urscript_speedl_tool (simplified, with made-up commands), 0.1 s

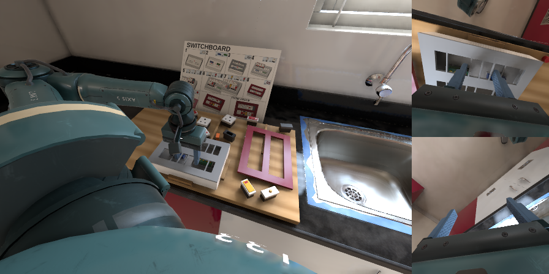R 635 167 -241, 0 100 0, -68 0 74, 110. L -59 401 332, 0 100 1, -94 0 33, 55. Base. Head 47 43. Camera 468, 0 69 73, 100 0 0

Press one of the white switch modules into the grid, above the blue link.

right: speedl(in_tool([0.000, 0.000, 0.000, 0.00, 0.00, 0.00]), a=5)
right: rq_move(0)
left: speedl(in_tool([-0.016, 0.006, -0.139, 0.00, 0.00, -0.13]), a=5)
left: rq_move(127)
set_base([0.000, 0.000, 0.00])
set_head([0.00, 0.00])
